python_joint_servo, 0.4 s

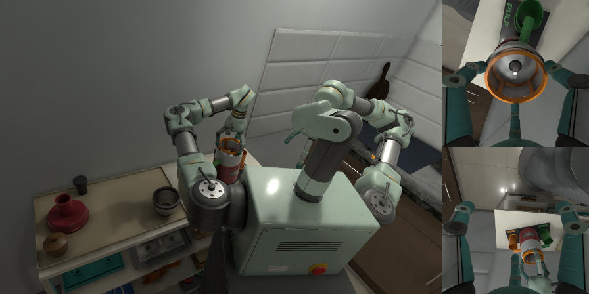R joints 111 40 -76 127 -105 127 137, 340 -162 1147, 0 0 -100, 0 100 0, 142, tips 0 -82 147, 71 41 147, -71 41 147. L joints 89 17 -77 85 -138 128 110, 537 59 1016, 0 0 -100, 3 100 0, 104, tips 0 61 147, 51 -30 147, -51 -30 147. Torso joints 376. Base. Camera -342 305 1672, 78 -18 -60, -10 -98 17
right.servo_j([1.940, 0.705, -1.321, 2.211, -1.834, 2.216, 2.384])
right.gripper.move(0.142)
right.move_thumb(0.000, -0.082, 0.147)
right.move_index(0.071, 0.041, 0.147)
right.move_middle(-0.071, 0.041, 0.147)
left.servo_j([1.548, 0.304, -1.352, 1.482, -2.410, 2.225, 1.916])
left.gripper.move(0.104)
left.move_thumb(0.000, 0.061, 0.147)
left.move_index(0.051, -0.030, 0.147)
left.move_middle(-0.051, -0.030, 0.147)
torso.move(0.376)
base.move(0.000, 0.000, 0.000)

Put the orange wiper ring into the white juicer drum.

left.servo_j([1.535, 0.307, -1.353, 1.489, -2.415, 2.217, 1.923])
left.gripper.move(0.089)
left.move_thumb(-0.001, 0.053, 0.147)
left.move_index(0.039, -0.024, 0.147)
left.move_middle(-0.039, -0.024, 0.147)
